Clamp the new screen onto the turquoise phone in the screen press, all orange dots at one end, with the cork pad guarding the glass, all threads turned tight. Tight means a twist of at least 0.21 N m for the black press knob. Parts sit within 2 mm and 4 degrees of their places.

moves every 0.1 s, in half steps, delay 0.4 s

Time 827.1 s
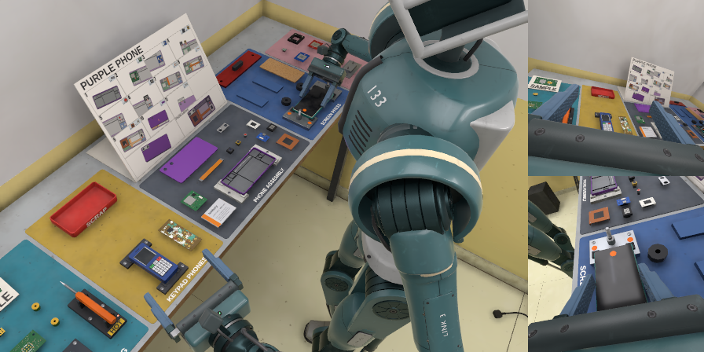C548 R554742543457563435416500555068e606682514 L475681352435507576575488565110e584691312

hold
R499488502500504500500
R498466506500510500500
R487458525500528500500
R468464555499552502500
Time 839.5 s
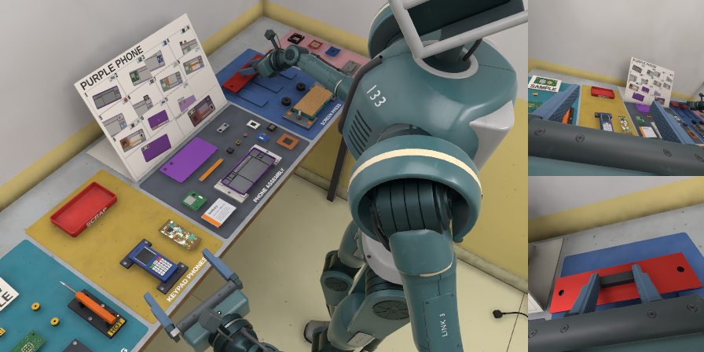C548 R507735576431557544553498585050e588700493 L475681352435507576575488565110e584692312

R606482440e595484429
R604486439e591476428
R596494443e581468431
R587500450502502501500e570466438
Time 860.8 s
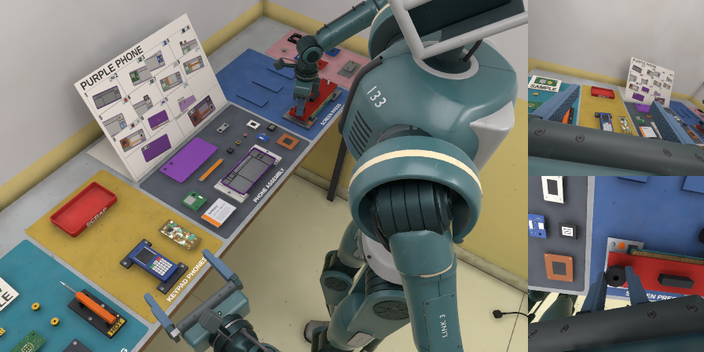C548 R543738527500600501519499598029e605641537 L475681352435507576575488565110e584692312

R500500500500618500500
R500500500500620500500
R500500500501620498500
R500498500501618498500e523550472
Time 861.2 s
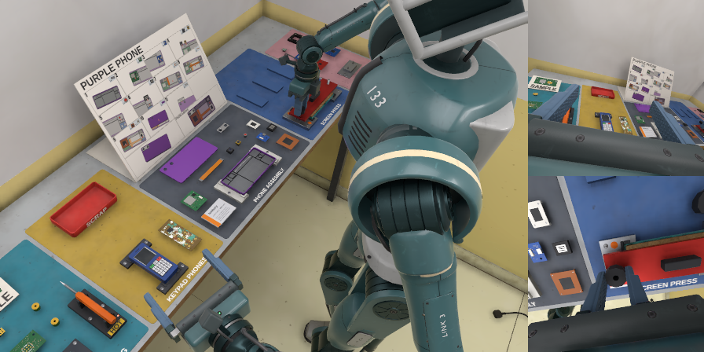C548 R543738527500600500567500574029e608646535 L475681352435507576575488565110e584692312

R500498500500618500500
R502498501500620500500
R502498501499620497500
R502498501499618497500
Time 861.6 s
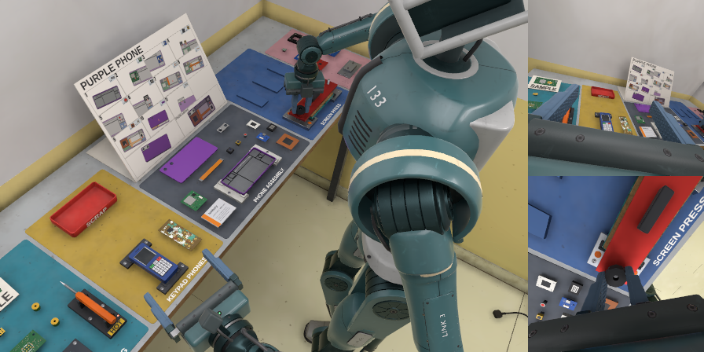C548 R543738527500600500600500493029e613656530 L475681352435507576575488565110e584691312

R502498501500620500500e508556458
R502498501498620499500
R502498501498618499500
R500498500498618499500
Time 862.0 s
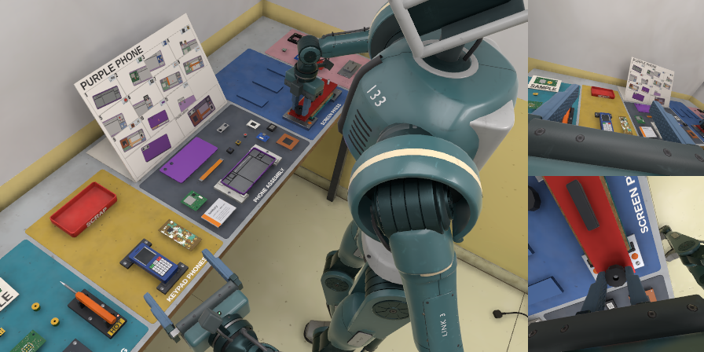C548 R543738527500600500557500418029e617667522 L475681352435507576575488565110e584691312

R500498500498618499500e489558445
R501498498498620499500
R501498498498618499500
R501498498498618499500
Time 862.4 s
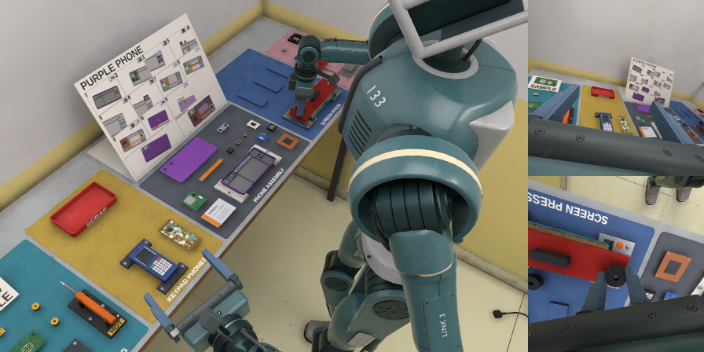C548 R543738527500600500461500408029e617679512 L475681352435507576575488565110e584691312

R501498498498618499500
R501496498497618501500
R500496500499618502500
R500496500499618502500
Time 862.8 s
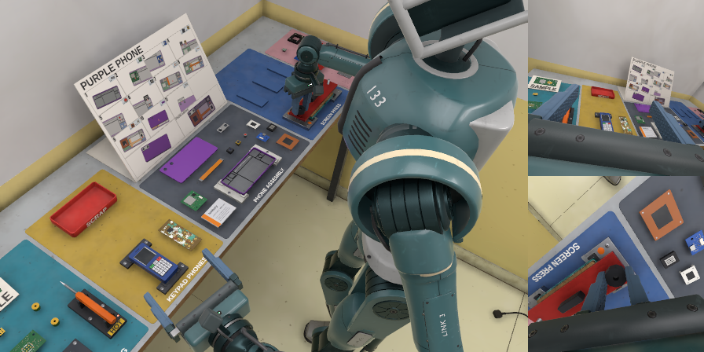C548 R544738527500600500407500463029e613691499 L475681352435507576575488565110e584692312

R498496499499618502500
R498496499499618502500
R498496499499620502500
R498496499499618502500e437514448
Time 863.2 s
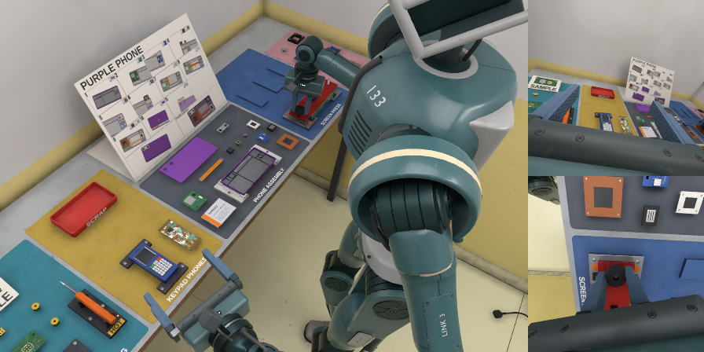C548 R544739527500600500419500559029e604701485 L475681352435507576575488565110e584692312

R500496500499614502500
R500496500500576500500
R500496500500530500500
hold
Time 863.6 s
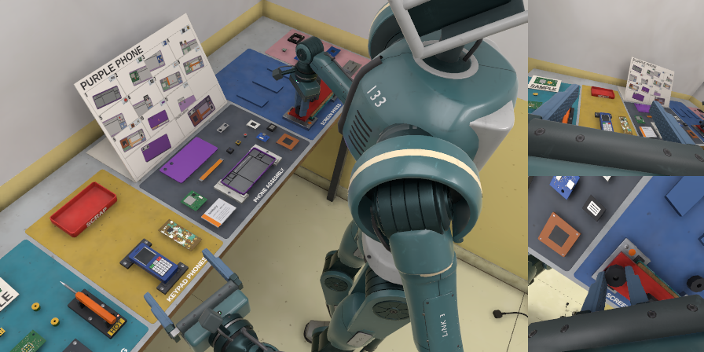C548 R544739527500600500496500600029e590705472 L475681352435507576575488565110e584692312

hold
R500496500500500500514
hold
hold
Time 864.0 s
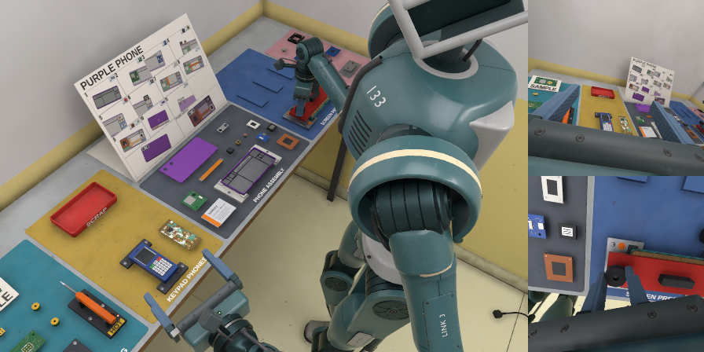C548 R544739527500600500520500598029e584706467 L475681352435507576575488565110e584692312

hold
R497500501500480500500
R497500501500434500500
R500502500499398502500e564492546
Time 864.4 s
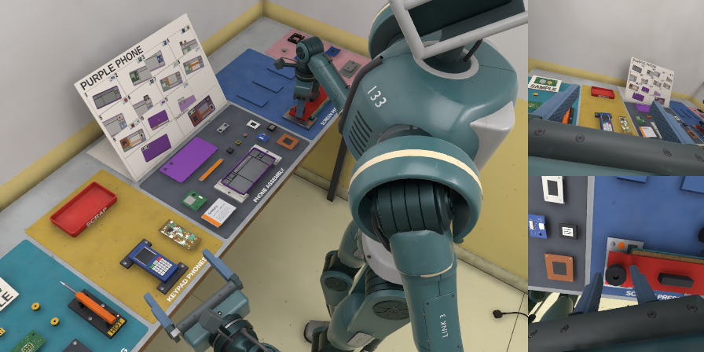C548 R544738527500600500520499598043e584706467 L475681352435507576575488565110e584692312

R503502499499386502500
R501500498500382500500
R498500499500382500500
R500500500500382500500e558468565
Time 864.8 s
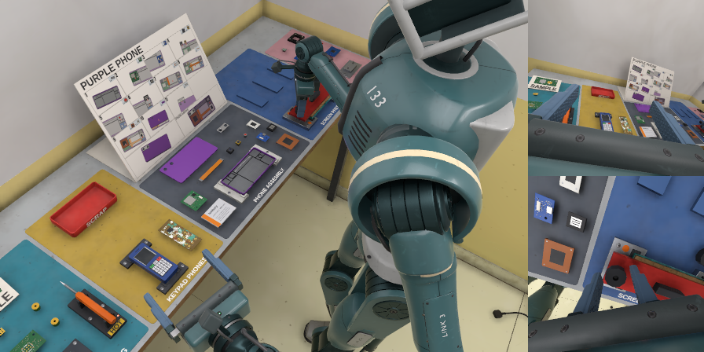C548 R544738527500600501477499597043e591705473 L475681352435507576575488565110e584692312

R502500501499382502500
R500500500499382502500
R498500499500382500500
R500500500500382500500
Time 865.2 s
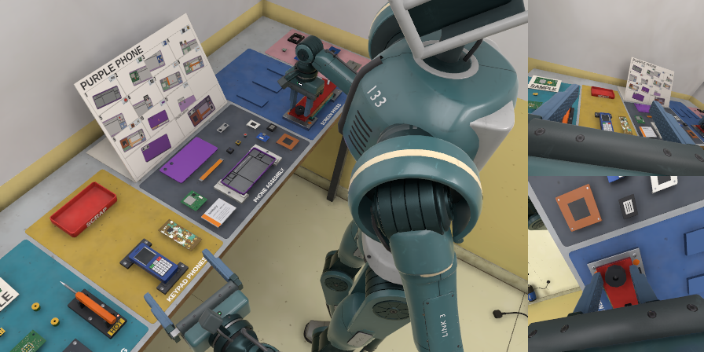C548 R544738527500600501409500542043e604700486 L475681352435507576575488565110e584691312

R502500501500382500500
R500500500500382500500
R500500500497382501500
R500500500498382499500
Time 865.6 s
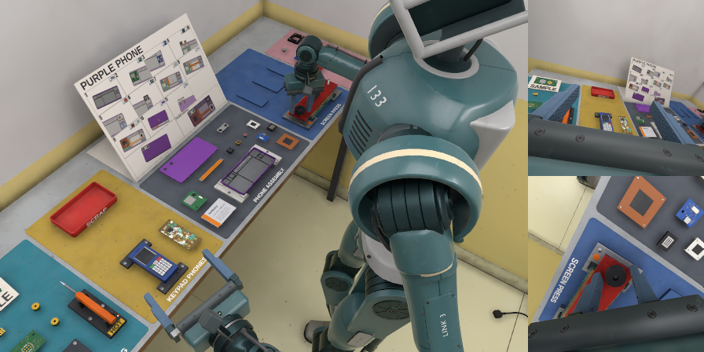C548 R543738527500600500410500456043e613690500 L475681352435507576575488565110e584691312

R500500500500380500500
R500500500499382502500
R500500500499382502500
R500500500500382500500
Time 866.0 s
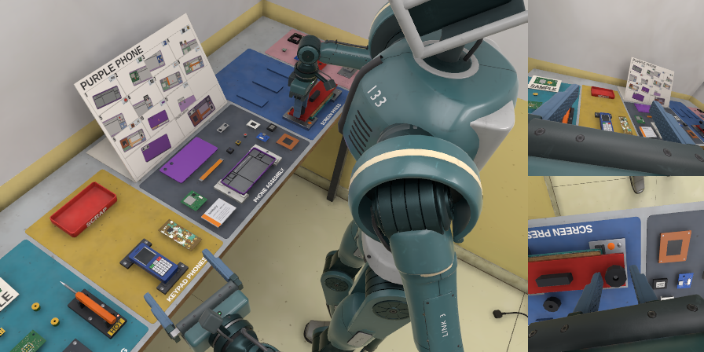C548 R543738527501600500490500401043e617678513 L475681352435507576575488565110e584691312

R500500500500382500500
R500500500499382502500
R500500500499382502500e488452530
R500500500500382500500
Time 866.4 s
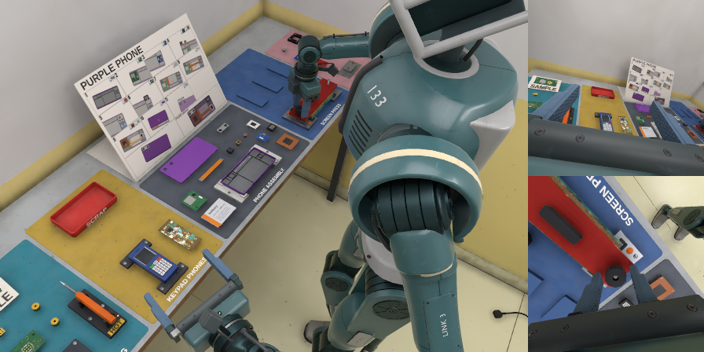C548 R543738527501600500564500423043e616666523 L475681352435507576575488565110e584691312

R499500502500382500500
R499500502500382500500
R500500500500380500500e478458520
R500498500497382501500
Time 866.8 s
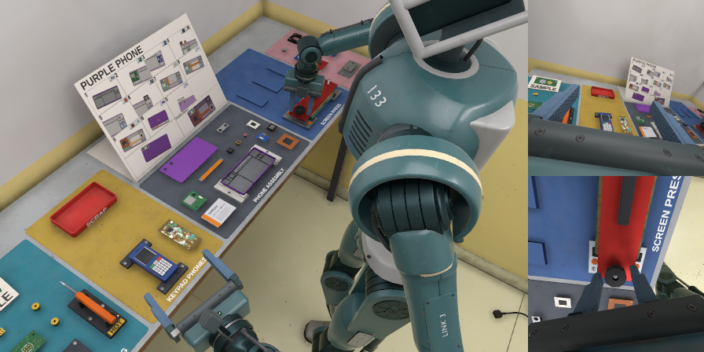C548 R543738527500600500600500501043e612655531 L475681352435507576575488565110e584691312

R500498500497384501500
R499500502500400500500
R500500500500444500500
R500500500
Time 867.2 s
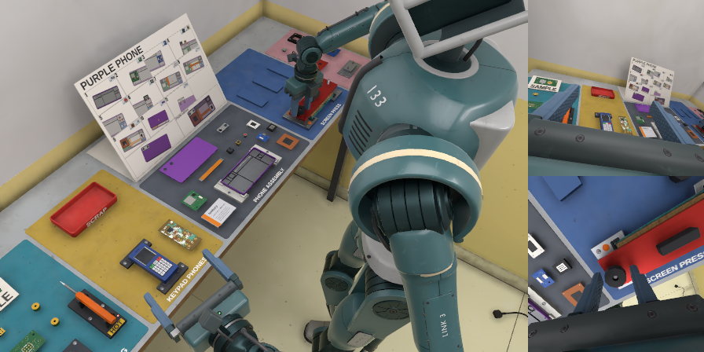C548 R543738527500600500561500579043e607645535 L475681352435507576575488565110e584691312

hold
hold
R500500500500502500477
hold
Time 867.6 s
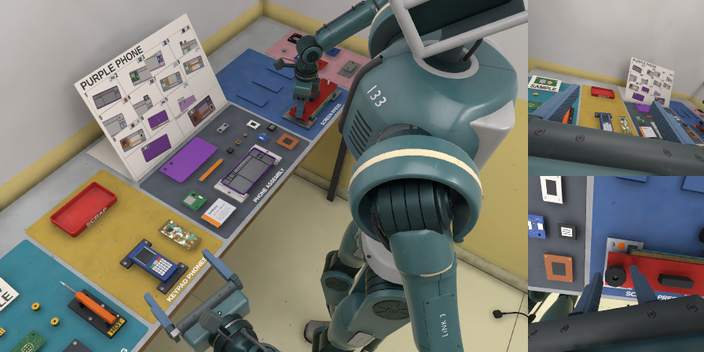C548 R543738527500600500519500598043e604641537 L475681352435507576575488565110e584691312

hold
hold
R500500500500518500500
R500500500500564500500e513522492
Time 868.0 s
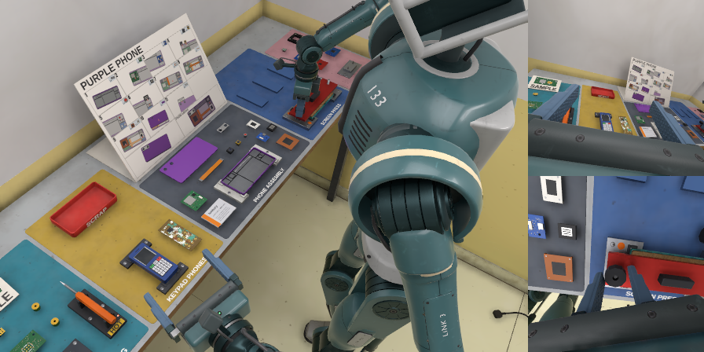C548 R543738527500600500520500598029e604641537 L475681352435507576575488565110e584691312

R500500500500602500500
R500500500500616500500
R500500500501618498500e524544481
R500500500501618498500
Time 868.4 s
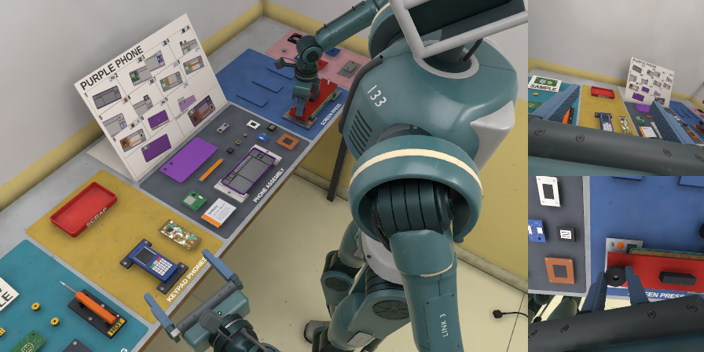C548 R543738527500600500541500591029e606643536 L475681352435507576575488565110e584691312

R500500500501620498500
R502500501501620498500e521552471
R502500501501618498500
R502500501501618498500
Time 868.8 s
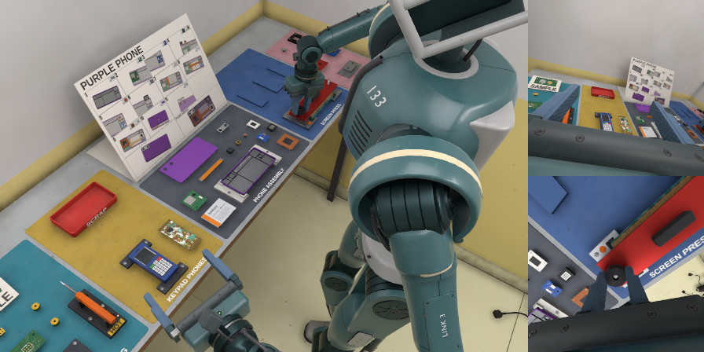C548 R543738527500600500596500527029e611651532 L475681352435507576575488565110e584691312

R502500501499618497500
R502500501499618497500e508556460
R502500501499618497500
R502500501499620497500
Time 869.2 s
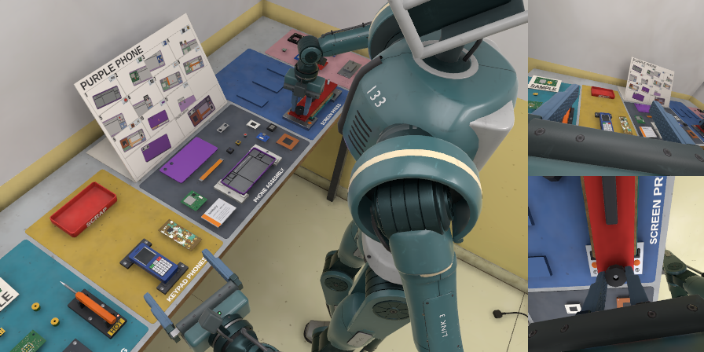C548 R543738527499600500573501432029e616663526 L475681352435507576575488565110e584691312

R502500501498618499500
R500500500498618499500
R501498498498618499500
R501498498498618499500
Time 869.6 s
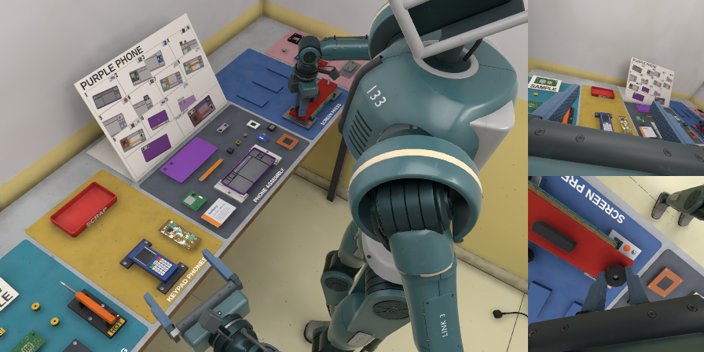C548 R543738527499600501504501400029e617675516 L475681352435507576575488565110e584691312

R501498498497620501500
R501498498497618501500
R501498498497618501500
R500498500497618501500
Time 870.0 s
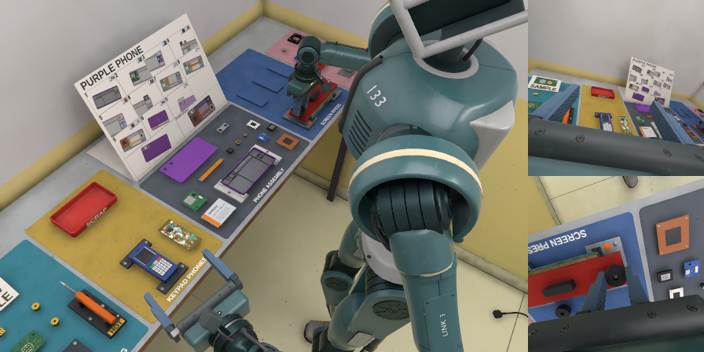C548 R543739527500600501424500435029e615686505 L475681352435507576575488565110e584691312

R500498500497618501500
R498498499499618502500
R498498499499620502500
R498498499499618502500
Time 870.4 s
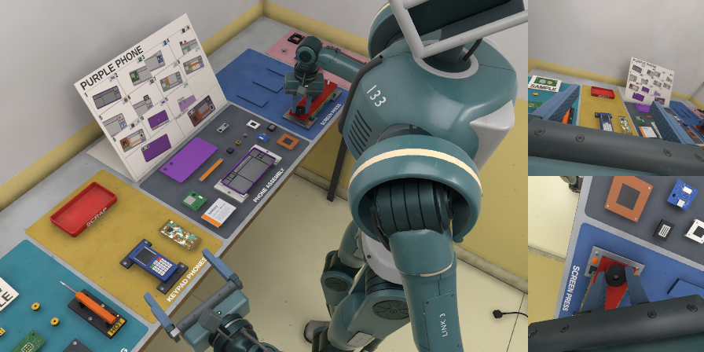C548 R544739527500600501402500518029e608697492 L475681352435507576575488565110e584691312

R498498499499618502500
R500498500499618502500
R500498500499600502500e443508457
R500498500499552502500
